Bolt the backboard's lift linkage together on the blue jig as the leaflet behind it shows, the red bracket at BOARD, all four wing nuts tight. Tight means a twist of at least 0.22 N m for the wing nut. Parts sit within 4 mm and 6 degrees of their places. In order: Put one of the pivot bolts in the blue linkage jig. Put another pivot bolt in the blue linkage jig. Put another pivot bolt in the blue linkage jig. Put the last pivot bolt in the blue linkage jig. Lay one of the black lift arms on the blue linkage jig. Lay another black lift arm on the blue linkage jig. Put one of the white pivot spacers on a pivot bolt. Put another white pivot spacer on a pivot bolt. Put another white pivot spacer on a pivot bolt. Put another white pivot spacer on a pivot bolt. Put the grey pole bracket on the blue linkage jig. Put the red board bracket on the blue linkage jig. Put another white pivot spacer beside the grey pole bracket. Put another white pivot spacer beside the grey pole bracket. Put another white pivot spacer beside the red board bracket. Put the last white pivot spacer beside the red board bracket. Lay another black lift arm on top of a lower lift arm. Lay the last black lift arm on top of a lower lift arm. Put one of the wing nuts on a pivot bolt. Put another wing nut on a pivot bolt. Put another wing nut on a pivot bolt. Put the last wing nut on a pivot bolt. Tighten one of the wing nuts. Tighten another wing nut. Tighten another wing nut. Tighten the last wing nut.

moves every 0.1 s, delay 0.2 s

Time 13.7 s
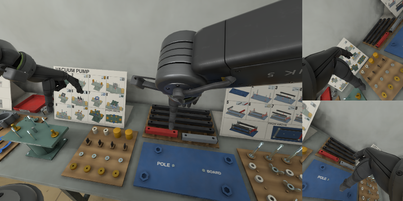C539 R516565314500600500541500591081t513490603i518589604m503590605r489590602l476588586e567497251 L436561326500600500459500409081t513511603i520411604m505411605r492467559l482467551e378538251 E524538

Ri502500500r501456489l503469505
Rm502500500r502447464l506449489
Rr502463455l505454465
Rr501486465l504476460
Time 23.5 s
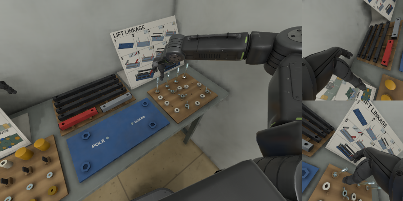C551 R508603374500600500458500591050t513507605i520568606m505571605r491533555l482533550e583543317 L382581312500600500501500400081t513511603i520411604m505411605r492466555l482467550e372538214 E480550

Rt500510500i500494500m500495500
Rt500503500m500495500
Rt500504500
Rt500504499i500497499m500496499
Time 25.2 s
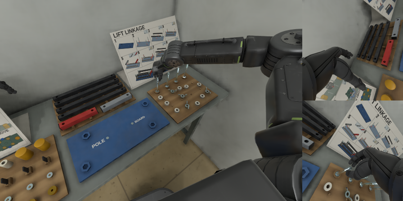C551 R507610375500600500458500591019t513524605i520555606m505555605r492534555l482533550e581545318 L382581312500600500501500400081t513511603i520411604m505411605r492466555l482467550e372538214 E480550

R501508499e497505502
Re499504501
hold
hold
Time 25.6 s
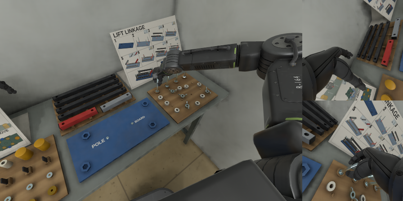C551 R507617374500600500458500591019t513524605i520555606m505555605r492534555l482533550e580547319 L382581312500600500501500400081t513511603i520411604m505411605r492466555l482467550e372538214 E480550

hold
hold
Rt500506500i500494500m500495500
R500500499
Rt500506500i500493500m500495500
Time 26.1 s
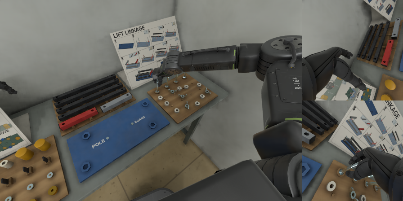C551 R507618374500600500458500591019t513524605i520555606m505555605r492534555l482533550e580548319 L382581312500600500501500400081t513511603i520411604m505411605r492466555l482467550e372538214 E480550

Rt500505500i500493500m500495500
Rt500505500i500493500m500495500
Rt500505500i500494499m500495500
Rt500503499i500497499m500499499
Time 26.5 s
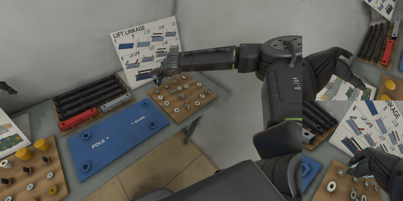C551 R507618374500600500458500591007t513530605i520548606m505550605r492534555l482533550e580549319 L382581312500600500501500400081t513511603i520411604m505411605r492466555l482467550e372538214 E480550

Rt501508497i499496498m500497498r500500499l500500499
Rt501510496r500500497l500500498
Ri499495499m499495498l501500498
Rl501500498
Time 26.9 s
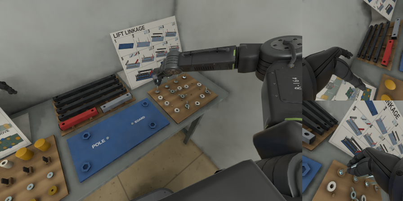C551 R507618374500600500458500591003t513531605i520544606m506548605r492534555l482533550e580549319 L382581312500600500501500400081t513511603i520411604m505411605r492466555l482467550e372538214 E480550

Rr500500498l501500498
R499489498t500507498m500494498r500500498l500500498
R496470495
R484459485r500500498l500500498
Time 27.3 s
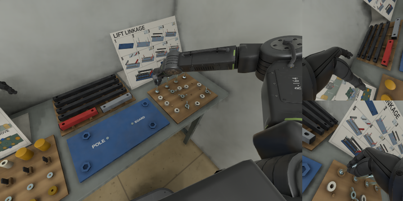C551 R507618374500600500458500591000t513533604i520542606m505548605r492534552l483533548e580549319 L382581312500600500501500400081t513511603i520411604m505411605r492466555l482467550e372538214 E480550

R466460469500499500500e485479504
R450471455e473481509
R441481448e461485513
R438490445500499500500e455489514
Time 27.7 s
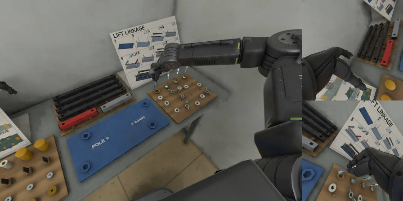C551 R504609372499600500458499591000t513533604i520542605m505548606r492534550l482533546e580544319 L382581312500600500501500400081t513511603i520411604m505411605r492466555l482467550e372538214 E480550

R437495444t499507497i499498499m500495497r500501499l500501499e447493514
R437499443500499501500e440495512
R437501443e435497509
R437503443t500508498i500501500r500501499l500501499e432497505
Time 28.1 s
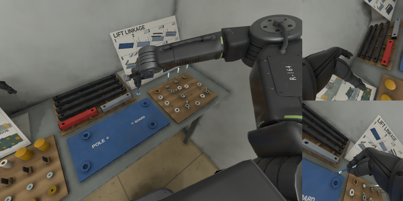C551 R482602353500600501457499590000t513533604i520541605m505548606r492534549l482533545e566539323 L382581312500600500501500400081t513511603i520411604m505411605r492466555l482467550e372538214 E480550

R437505444500499501500e425490497
R437508444e421483488
R438510444500499501500e421488482
R440512446500499501500e426500479
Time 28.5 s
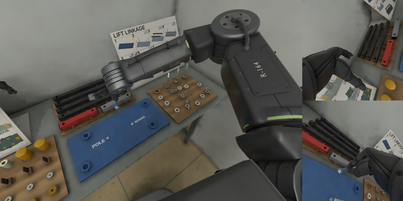C551 R460603334499600501456499590000t512532604i519539604m505548605r492535548l482535544e543537325 L382581312500600500501500400081t513511603i520411604m505411605r492466555l482467550e372538214 E480550

R444515449e435519480
R454517458500499502500e450535485
R470519472e469541492
R485517485e485533497
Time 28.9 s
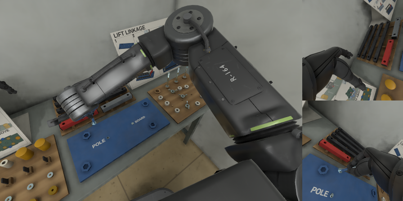C551 R439607316499600501455499590000t512533605i519539605m505548606r492535548l482535544e517536319 L383581312500600500501500400081t513511603i520411604m505411605r492466555l482467550e373538215 E480550

R495511494i501503500m500494497e494519499
Re498510500
hold
hold
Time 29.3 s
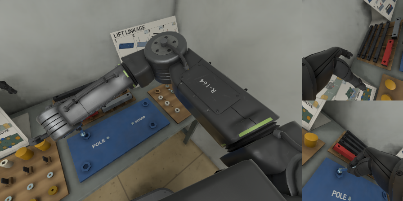C551 R431613308498600501455498589000t512533605i519540605m505548606r492535548l482535544e509547317 L383581312500600500501500400081t513511603i520411604m505411605r492466555l482467550e373538215 E480550

hold
hold
hold
hold
hold
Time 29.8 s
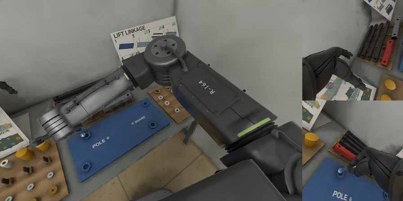C551 R430614308497600501455498589000t512533605i520540605m505549606r492535548l482535544e509548317 L383581312500600500501500400081t513511603i520411604m505411605r492466555l482467550e373538215 E480550

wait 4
R502499500
hold
hold
hold
R502501497506504500500e489496493
R502503496511507500500e480487486
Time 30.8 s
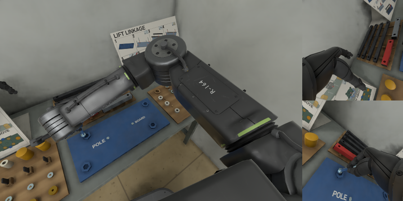C551 R431614309497600501455498589000t512533604i520540605m505549606r492535548l482535544e509548317 L383581312500600500501500400081t513511603i520411604m505411605r492466555l482467550e373538215 E480550

R502504496511504500500
R501503498507500500500
R501503499503503500500e492497494
R502503500501508500500e488496491
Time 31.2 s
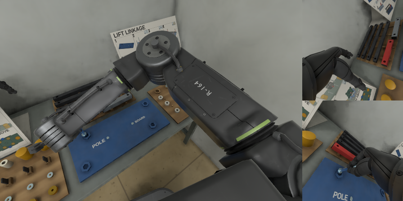C551 R431615308498600510459490591000t512533604i520540605m505549606r492535548l482535544e505545314 L383581312500600500501500400081t513511603i520411604m505411605r492466555l482467550e373538215 E480550

R501504500500506500500
R501505500500500500500
hold
R502504500
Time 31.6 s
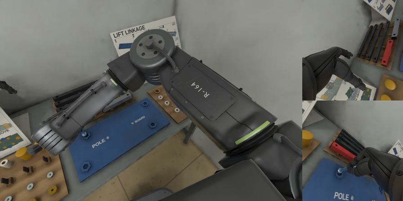C551 R431616308498599512464488593000t512533604i520540605m505549605r492535548l482535544e502543312 L383581312500600500501500400081t513511603i520411604m505411605r492466555l482467550e372538215 E480550

hold
hold
hold
R501499500
R501496500e502504502
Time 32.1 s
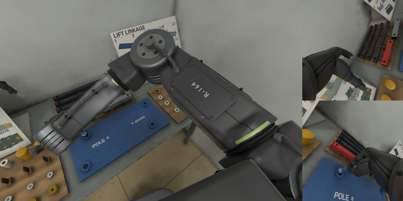C551 R431616308498599512462488592000t512533604i520539605m505548605r492535548l482535544e502543313 L383581312500600500501500400081t513511603i520411604m505411605r492466555l482467550e372538215 E480550

R501496500t502508497m499493497
hold
hold
hold
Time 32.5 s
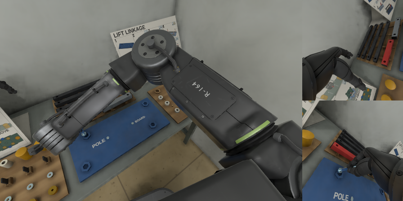C551 R431615308498599512462488592000t513533604i520540605m505549605r492535548l482535544e503544313 L383581312500600500501500400081t513511603i520411604m505411605r492466555l482467550e373537215 E480550

hold
Rt499506498i500501500
hold
hold
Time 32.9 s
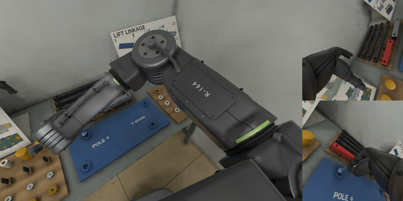C551 R431615308498599512462488592000t513534604i520541605m504548605r492535548l482535544e503544313 L383581312500600500501500400081t513511603i520411604m505411605r492466555l482467550e373538215 E480550

hold
hold
hold
R501499499500494497500e502504502
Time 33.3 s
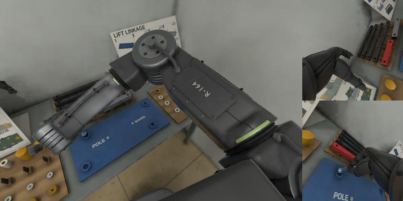C551 R431615308498599512462488592000t513533604i520540605m504548605r492535548l482535544e503544313 L383581312500600500501500400081t513511603i520411604m505411605r492466555l482467550e373538215 E480550

R501499499499488494500e507508506
R501499500499484492500e511513509
R501499500498482492500e512513509
R501499500498482492500e513514509
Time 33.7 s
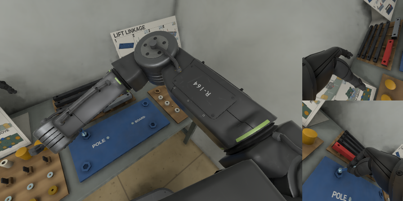C551 R431615308501599511454491588000t513533604i520540605m504548605r492535548l482535544e504545314 L383581312500600500501500400081t513511603i520411604m505411605r492466555l482467550e373538215 E480550

R500500499498482493500e512515508
R501501500499485495500e510517507
R501502500500489498500
R502503500500499499500e503515502
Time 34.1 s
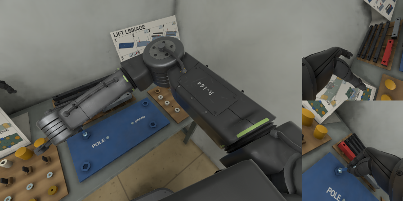C551 R431615308509599510436498577000t513533604i520540605m504548605r492535548l482535544e508549317 L383580312500600500501500400081t513511603i520411604m505411605r492466555l482467550e373537215 E480550

R501503499500507500500
R501504499500506500500t498507497
R501503499500500500500
Re502506501
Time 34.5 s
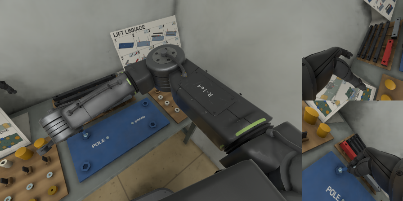C551 R431616308510599510434499575000t513533604i520540605m504548605r492535548l482535544e509554318 L383581312500600500501500400081t513511603i520411604m505411605r492466555l482467550e373537214 E480550

R502501499
hold
hold
hold
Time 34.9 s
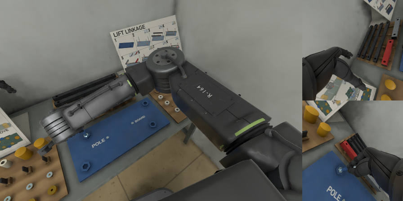C551 R431617308510599510434499575000t512533604i520540605m504548605r492535548l482535544e510555318 L383580312500600500501500400081t513511603i520411604m505411605r492466555l482467550e373537215 E480550

Rt500504499i500501500m500497498
R501499500t500500501i500501500m500499500e501508500
R501498500t500499500m500501500
R501494500t500499500i500503501m500502500
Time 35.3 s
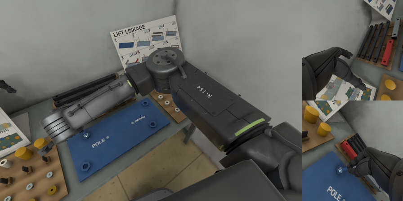C551 R431617308510599510434499575000t512533604i520540605m504548605r492535548l482535544e510555318 L383580312500600500501500400081t513511603i520411604m505411605r492466555l482467550e373537215 E480550

R501479500t500498499i500504501m500502500e500483501
R502460500t500498500i501506502m500502500e500464500
R504442501t501491500i501514501m500508500r500499502l500500501e505448500
R509435505500499500500t501493500i500510500m501506500r500499504l500500503e513437499
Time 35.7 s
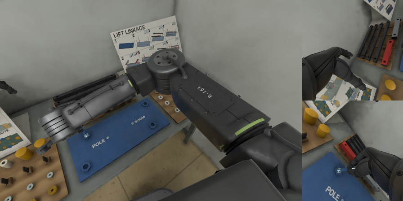C551 R431614308510599510434499575003t512530604i519540605m504551605r492535548l482535544e510556318 L383581312500600500501500400081t513511603i520411604m505411605r492466555l482467550e373538214 E480550

R525445519499498501500t501495500i500511500m501503500r500499503l500498504e531437503
R541460534499497501500i500506500l500499502e552454511
R555476545498496501500r500500502l501498503e567474516
R560486550497496501500i500501499e575492517
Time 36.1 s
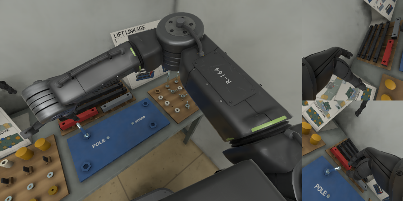C551 R435595312509599510433498574019t513524604i519553606m505556605r492534551l482534547e515537318 L383581312501600500501500400081t513511603i520411604m505411605r492466555l482467550e373538215 E480550

R562492551497495501500e577501513
R562495550498496501500r500500502l500500501e577507508
R562497550498496501500l500500501e573509502
R562499550498496501500r500500502e569510496
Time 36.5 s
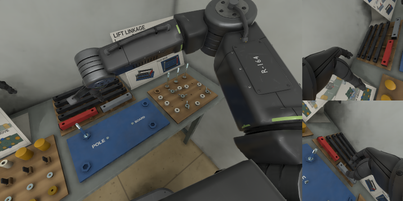C551 R454590328506599508429499570019t513523604i520555605m505556605r492534553l482532549e538531323 L383581312500600500501500400081t513511603i520411604m505411605r492466555l482467550e372538214 E480550

R562501551498496501500e565512492
R562501550498496501500e558514489
R562502550498496501500e552515487
R562504550498496501500e545515486
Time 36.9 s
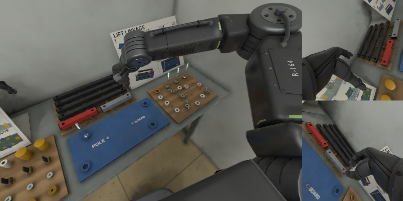C551 R475589346505600506426500567020t513523604i520555605m505556605r492534555l482532550e563534323 L382581312500600500501500400081t513511603i520411604m505411605r492466555l482467550e372538214 E480550

R561506551498496501500e539516486
R561507550498495501500e532516487
R561510550499495501500e525515489
R560513549499495501500
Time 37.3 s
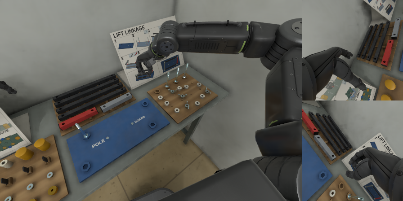C551 R495591363503600503422500563020t513523604i520555605m505556605r492534555l482532550e580539318 L382581312500600500501500400081t513511603i520411604m505411605r492466555l482467550e372538214 E480550

R555517546499496501500
R548521539499497501500
R535523527499498501500
R521522516500498501500
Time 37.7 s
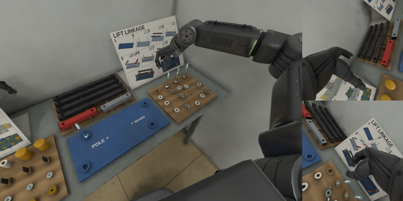C551 R512595377501600501419501559020t513523604i520555605m505556605r492534555l482532550e587545315 L382581312500600500501500400081t513511603i520411604m505411605r492466555l482467550e372538214 E480550

R509515506
R503508502
hold
hold
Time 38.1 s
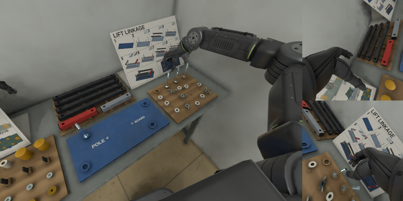C551 R522603385500600500418500557020t513523604i520555605m505556605r492534555l482532550e587550315 L382581312500600500501500400081t513511603i520411604m505411605r492466555l482467550e372538214 E480550

hold
hold
hold
R500499498
R499499498
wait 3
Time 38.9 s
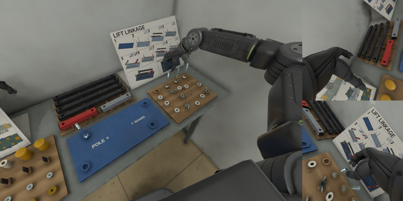C551 R522603385500600500418500557020t513523604i520555605m505556605r492534555l482532550e587550315 L382581312500600500501500400081t513511603i520411604m505411605r492466555l482467550e372538214 E480550

R500505498
R500512497
R501523498
R501530498
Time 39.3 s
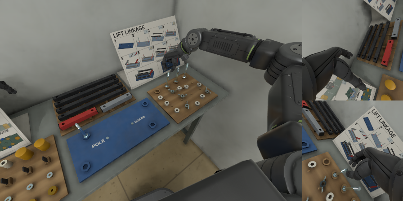C551 R521603385500600500418500557020t513523604i520555605m505556605r492534555l482532550e587550315 L382581312500600500501500400081t513511603i520411604m505411605r492466555l482467550e372538214 E480550

R501532499e495510504
R501527499
R501517499
hold
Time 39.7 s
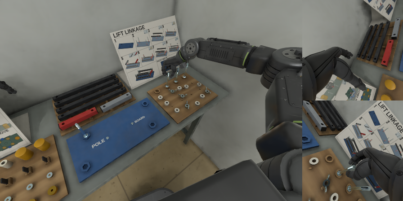C551 R521614384500600500418500557020t513523604i520555605m505556605r492534555l482532550e587554316 L382581312500600500501500400081t513511603i520411604m505411605r492466555l482467550e372537214 E480550

hold
hold
R500500499t500502500i500499500m500497500
Rt500505500i500496500m500495500
Rm500495500
